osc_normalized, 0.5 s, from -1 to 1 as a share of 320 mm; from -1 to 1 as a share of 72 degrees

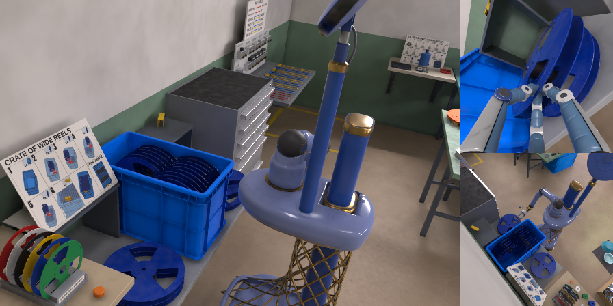R 336 -365 114, 97 1 -26, -26 1 -97, 0, tips 0 -7 145, 4 4 146, -5 4 146. Base. Camera -183 1425 1293, 29 -83 -47, -92 -37 10

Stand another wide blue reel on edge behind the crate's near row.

[0.026, -0.072, 0.434, -0.018, 0.132, 0.137, 0.24, 0.000, 0.000, 0.000, 0.003, 0.003, 0.003, 0.000, 0.000, 0.000, 0.000, 0.000, 0.000]
